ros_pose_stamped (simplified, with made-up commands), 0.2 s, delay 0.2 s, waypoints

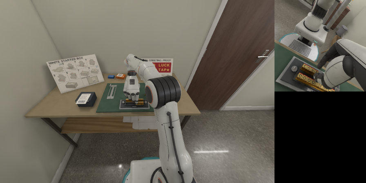R 527 137 80, 0 -6 -100, -100 6 0, 6, tips 21 47 176, 22 87 178, 10 63 90, -14 61 80, -31 59 73. Base. Head -3 40. Camera 27 153 590, 77 -3 -64, -4 -100 0
pose: {position: {x: 0.5266, y: 0.1369, z: 0.0799}, orientation: {x: 0.684, y: -0.729, z: 0.023, w: 0.023}}
gripper: {position: 0.0063}
thumb: {thumb_x: 0.0206, thumb_y: 0.0474, thumb_z: 0.1760}
index: {index_x: 0.0219, index_y: 0.0866, index_z: 0.1780}
middle: {middle_x: 0.0095, middle_y: 0.0635, middle_z: 0.0898}
ring: {ring_x: -0.0141, ring_y: 0.0606, ring_z: 0.0803}
little: {little_x: -0.0311, little_y: 0.0587, little_z: 0.0728}
base: {forward: 0.0000, left: 0.0000, turn_left: 0.000}
head: {pan: -0.044, tilt: 0.697}

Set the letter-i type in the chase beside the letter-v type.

pose: {position: {x: 0.5314, y: 0.1370, z: 0.0889}, orientation: {x: 0.708, y: -0.705, z: 0.042, w: -0.002}}
gripper: {position: 0.0178}
thumb: {thumb_x: 0.0206, thumb_y: 0.0394, thumb_z: 0.1760}
index: {index_x: 0.0213, index_y: 0.0933, index_z: 0.1783}
middle: {middle_x: 0.0085, middle_y: 0.0625, middle_z: 0.0998}
ring: {ring_x: -0.0141, ring_y: 0.0576, ring_z: 0.0903}
little: {little_x: -0.0301, little_y: 0.0557, little_z: 0.0808}
base: {forward: 0.0001, left: 0.0001, turn_left: 0.000}
